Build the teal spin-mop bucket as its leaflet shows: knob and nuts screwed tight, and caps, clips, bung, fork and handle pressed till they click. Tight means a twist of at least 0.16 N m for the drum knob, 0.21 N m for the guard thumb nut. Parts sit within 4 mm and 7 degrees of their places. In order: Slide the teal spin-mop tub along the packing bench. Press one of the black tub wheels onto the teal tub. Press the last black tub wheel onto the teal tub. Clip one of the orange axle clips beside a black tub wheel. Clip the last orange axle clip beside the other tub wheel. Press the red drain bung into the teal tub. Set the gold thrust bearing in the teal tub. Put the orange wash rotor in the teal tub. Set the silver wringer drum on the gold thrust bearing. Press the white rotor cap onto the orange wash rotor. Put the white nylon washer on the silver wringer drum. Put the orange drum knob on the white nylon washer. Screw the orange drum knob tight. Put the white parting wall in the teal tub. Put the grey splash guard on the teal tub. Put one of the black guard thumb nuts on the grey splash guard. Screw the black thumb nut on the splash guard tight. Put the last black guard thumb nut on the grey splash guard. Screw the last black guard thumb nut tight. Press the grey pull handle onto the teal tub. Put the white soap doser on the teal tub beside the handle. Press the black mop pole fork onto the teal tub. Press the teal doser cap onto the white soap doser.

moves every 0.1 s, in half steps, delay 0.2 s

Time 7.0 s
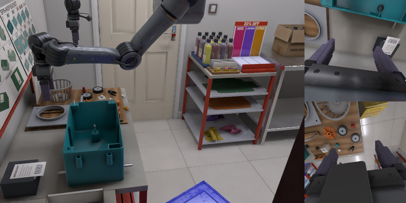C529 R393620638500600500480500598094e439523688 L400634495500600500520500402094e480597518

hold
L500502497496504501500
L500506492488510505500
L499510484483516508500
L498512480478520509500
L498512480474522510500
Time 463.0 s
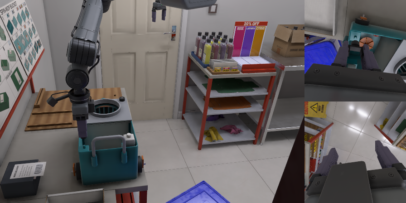C529 R517609760500600500569500572094e584511750 L447644443499600500479500598033e454538507

L500520500
L501536501500500497500
L500538500
L499530499
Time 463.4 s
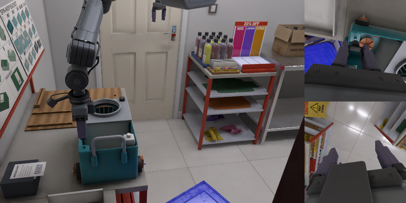C529 R517609760500600500569500572094e584511750 L446646443499600500479500598033e456539507

L499516499
hold
hold
hold
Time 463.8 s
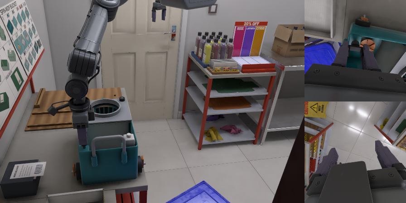C529 R517609760500600500569500572094e584511750 L446652443500600500479500598033e460545506

hold
L500504500
L501508501
L501510501
L500510500
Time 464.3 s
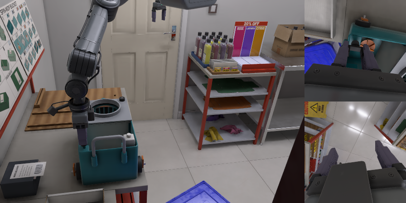C529 R517609760500600500569500572094e584511750 L446653443500600500479500598033e461545506

L501510499
L500510500
L500510500
L500510500
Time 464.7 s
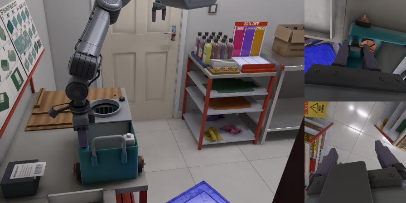C529 R517609760500600500569500572094e584511750 L446655443500600500479500598033e463548506

L500514500
L501518501
L501522501e534526496
L501526501e537530496
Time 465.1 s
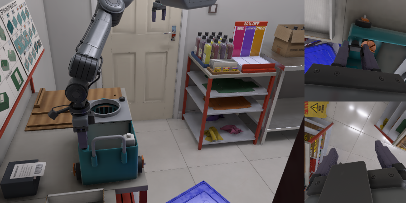C529 R517609760500600500569500572094e584511750 L446656443501600500479500598033e465549505

L501502501500500500500e496498501
hold
L500500500500498500500
hold
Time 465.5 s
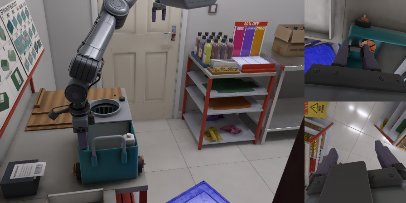C529 R517610760500600500569500572094e584511750 L446656443501600501479499598034e467550505

hold
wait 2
L500498500
hold
L500498500500498500500
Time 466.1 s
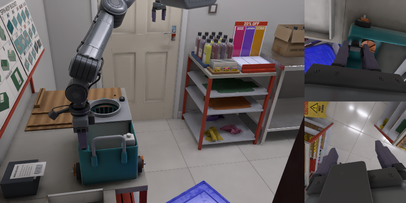C529 R517609760500600500569500572094e584511750 L446656443500600501479499598033e467550505

hold
hold
L500498500500498500510
hold
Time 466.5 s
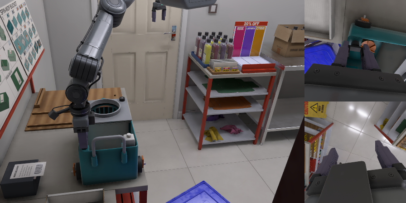C529 R517609760500600500569500572094e584511750 L446656443500600500479500598033e466550505

hold
hold
hold
L500498500
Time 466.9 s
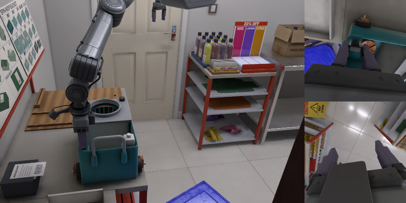C529 R517609760500600500569500572094e584511750 L446656443500600500479500598033e466549505

hold
hold
L500486500
L500472500
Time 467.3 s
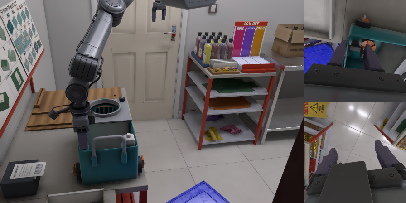C529 R517609760500600500569500572094e584511750 L446656443500600500478500598043e465549505

L497464500
L500464503500500500503
L498460510
L497458521500498500500
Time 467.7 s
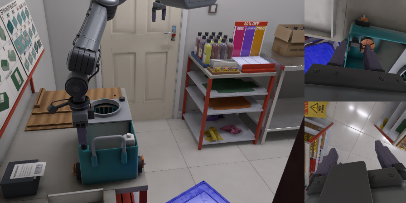C529 R517609760500600500569500572094e584511750 L446650443500600500478500598043e460544506

L495476545500492500500
L496498571500486500500
L496508589501484499500
L495508593501482499500
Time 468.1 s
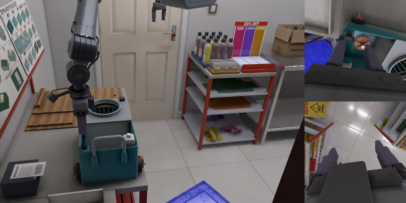C529 R517609760500600500569500572094e584511750 L445643450499600500474500597046e449531510

L492510599501482499500
L491510604500482497500
L493510606500480497500
L493510603500480500500
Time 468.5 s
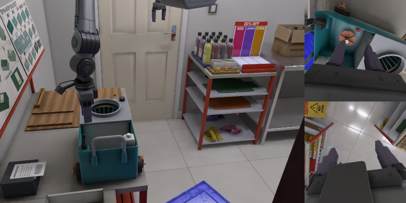C529 R517609760500600500569500572094e584511750 L444645472499600500461499592046e443514514

L493510603500482500500
L493510603501482499500
L491510602500480500500
L493510600500480500500
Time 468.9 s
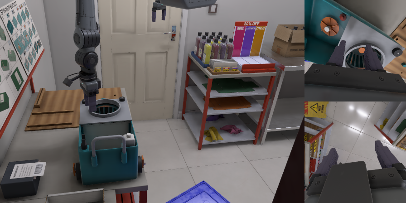C529 R517609760500600500569500572094e584511750 L443647495500600500448500586046e442505517

L492508599500482500500
L490508594500482500500
L491510592501482499500
L494510586501484499500
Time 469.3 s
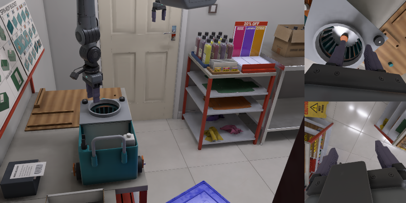C529 R517609760500600500569500572094e584511750 L441649517500600500436500577046e442503517

L494510580500486500500
L494516578500486500500
L493526582500486500500
L492534587500484500500
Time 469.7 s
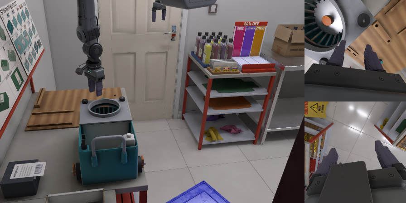C529 R517609760500600500569500572094e584511750 L440652536500600500427500569046e441507517

L492542590500484500500
L492548590500484500500
L493550592500482500500
L492548590500482500500
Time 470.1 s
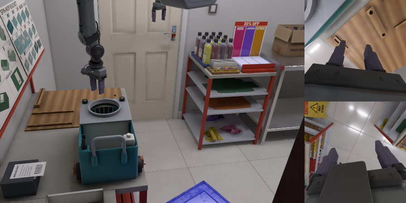C529 R517609760500600500569500572094e584511750 L438660556500600500420500559046e440522517

L492548590500484500500
L492550590500484500500
L493550592500484500500e496586555
L492548590499484501500
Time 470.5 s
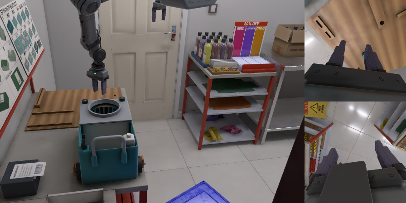C529 R517609760500600500569500572094e584511750 L437671576500600500412500548046e439543523

L491546586499484501500
L494544578500484500500
L495534561500488500500
L496524544500492500500
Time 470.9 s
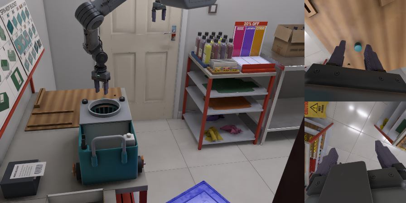C529 R517609760500600500569500572094e584511750 L435682596500600500407500537046e439562536

L499512523
hold
L499500499
hold
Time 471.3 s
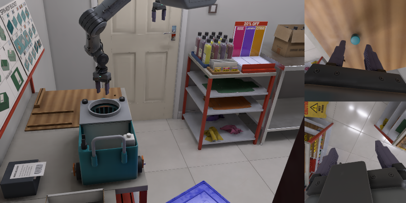C529 R517609760500600500569500572094e584511750 L435686604500600500405500532046e440570545

L500502500
L500518500
L500536500
L501546501
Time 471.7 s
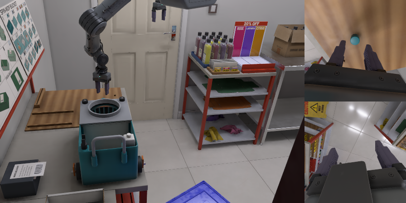C529 R517609760500600500569500572094e584511750 L435687604500600500405500532046e440570545

L500546500501500501500
L500540500
L500532500500500500469
L500516500
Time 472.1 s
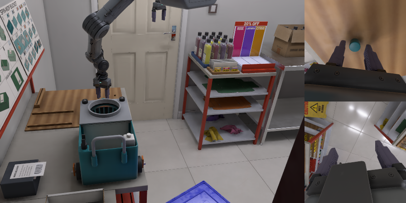C529 R517609760500600500569500572094e584511750 L435697604500600500405500532046e442574549

L500504500
hold
hold
hold
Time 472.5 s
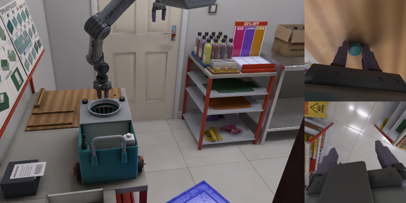C529 R517609760500600500569500572094e584511750 L435700604500600500405500532029e444577551

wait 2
L502478496500498500500
L505456488500496500500
L511450464500490500500
L522452440500482500500
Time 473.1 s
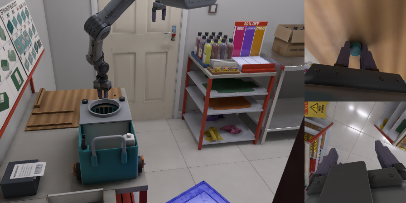C529 R517609760500600500569500572094e584511750 L435698604500600500405500531027e443576549

L527450425500478500500
L529446421500476500500
L527444419500474500500
L529444418501474499500
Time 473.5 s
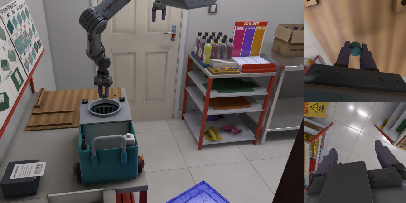C529 R517609760500600500569500572094e584511750 L439687592499600500402499520027e442565536

L530446420501476499500
L530446420500476500500
L530446420500476500500
L529444418500476500500
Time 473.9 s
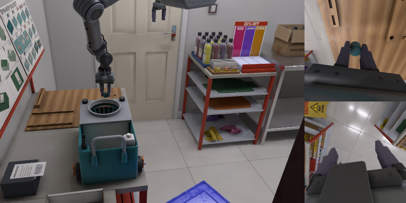C529 R517609760500600500569500572094e584511750 L445674574499600500400499500027e441547522

L529444418500474500500
L530446420501476499500
L529448421501478499500
L527452425500478500500
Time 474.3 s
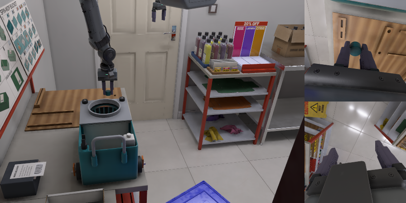C529 R517609760500600500569500572094e584511750 L452661555499600500402499481027e440526517

L525464429500478500500e504446502
L527476428500478500500e504464502
L529484421500476500500e503478503
L532490413500474500500
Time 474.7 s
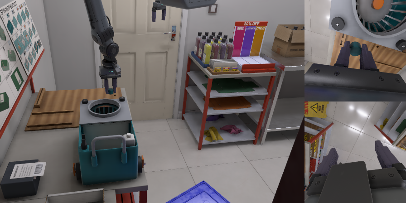C529 R517609760500600500569500572094e584511750 L458651538499600500407500464027e440510518

L532490407500472500500
L534490406500470500500
L535492404500470500500
L537492403500470500500
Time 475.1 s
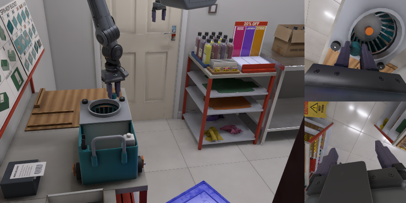C529 R517609760500600500569500572094e584511750 L464648519499600500416500446027e440506518

L537490403500470500500
L535490404500472500500
L535492404500472500500
L534492403500470500500
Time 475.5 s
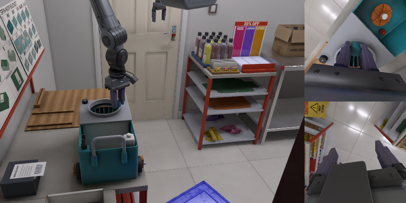C529 R517609760500600500569500572094e584511750 L472646497500600500431500428027e441510517

L534490403499470501500
L535490404499470501500
L533492408500472500500
L530492417500476500500
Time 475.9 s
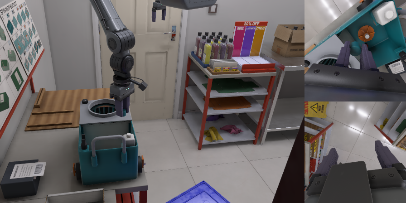C529 R517609760500600500569500572094e584511750 L479644476499600500449500414027e444520513

L524494433499480501500
L517496453499484501500
L508498476
hold
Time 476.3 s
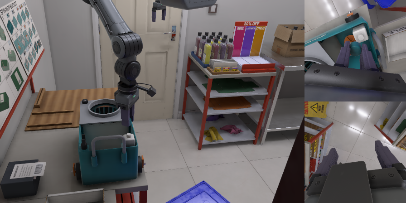C529 R517609760500600500569500572094e584511750 L486642457499600500466500406027e451532508

hold
hold
hold
L500518500501500499500
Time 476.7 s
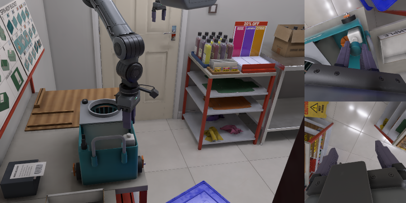C529 R517609760500600500569500572094e584511750 L487642454499600500470500405027e453534507

L500534500
L500536500
L499526499
L500514500499500499500
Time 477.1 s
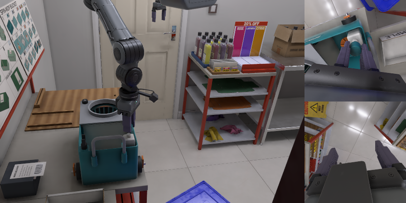C529 R517609760500600500569500572094e584511750 L487647455500600501470501405027e455536507

hold
hold
hold
hold
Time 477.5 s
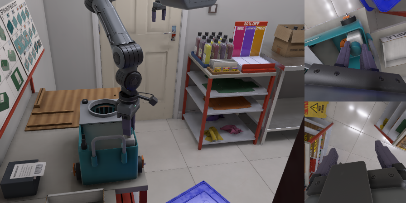C529 R517609760500600500569500572094e584511750 L487649455500600500470500405027e455538507

L500504500
L500508500
L500510500
L500510500
L500510500
